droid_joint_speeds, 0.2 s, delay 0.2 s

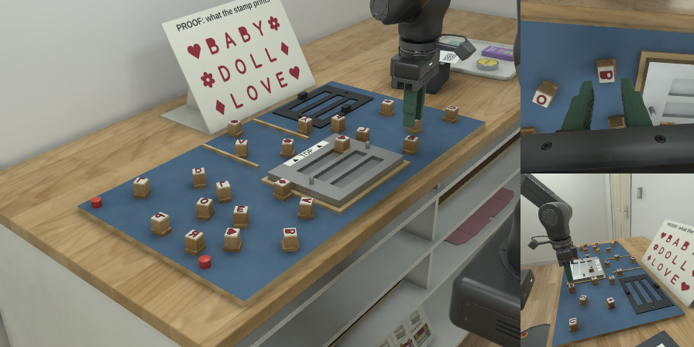R joints 18 27 107 0 46 155, 397 -181 87, 0 0 -100, -11 99 0, 28. Torso joints 459. Camera -111 864 604, 57 -67 -48, -77 -63 -4

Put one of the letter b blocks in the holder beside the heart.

[0.00, 0.19, 0.05, 0.00, -0.24, 0.00, 0.75, 0.000]
